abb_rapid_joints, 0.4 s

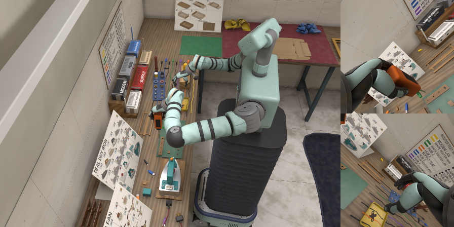R joints 14 39 -18 131 61 -114 76, 398 -227 269, 0 -1 -100, 100 3 0, 50, tips 12 8 105, 20 70 105, 6 71 105. L joints 73 41 -78 110 73 -102 128, 467 76 286, 0 0 -100, -99 -14 0, 36, tips 13 -14 105, 20 -63 105, 6 -63 105. Torso joints 400. Base. Camera 169 1101 1487, 15 -66 -74, -98 -20 -1
T_ROB_R: MoveAbsJ [14.1,39.1,-18.0,131.0,61.0,-113.5,76.1], vmax, fine, tool0;
T_ROB_R: g_MoveTo 50.1;
T_ROB_R: Set_thumb [12.4,7.8,104.7];
T_ROB_R: Set_index [20.4,70.5,105.5];
T_ROB_R: Set_middle [5.8,70.6,105.2];
T_ROB_L: MoveAbsJ [73.3,41.3,-78.4,110.3,73.1,-102.5,128.1], vmax, fine, tool0;
T_ROB_L: g_MoveTo 36.2;
T_ROB_L: Set_thumb [13.0,-14.3,104.6];
T_ROB_L: Set_index [19.5,-63.3,105.3];
T_ROB_L: Set_middle [5.6,-63.1,105.4];
Set_torso [400.2];
Set_base [0.0,0.0,0.0];

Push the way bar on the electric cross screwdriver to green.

T_ROB_R: MoveAbsJ [14.0,39.2,-17.9,130.9,60.9,-113.2,75.9], vmax, fine, tool0;
T_ROB_R: g_MoveTo 50.3;
T_ROB_R: Set_thumb [12.5,7.9,104.7];
T_ROB_R: Set_index [20.4,70.3,105.5];
T_ROB_R: Set_middle [5.8,71.4,105.1];
T_ROB_L: MoveAbsJ [73.5,41.1,-78.4,110.2,73.3,-102.7,128.2], vmax, fine, tool0;
T_ROB_L: g_MoveTo 21.5;
T_ROB_L: Set_thumb [15.0,-40.2,97.5];
T_ROB_L: Set_index [18.5,-51.6,103.1];
T_ROB_L: Set_middle [4.8,-48.3,100.7];
Set_base [-15.1,100.2,2.6];
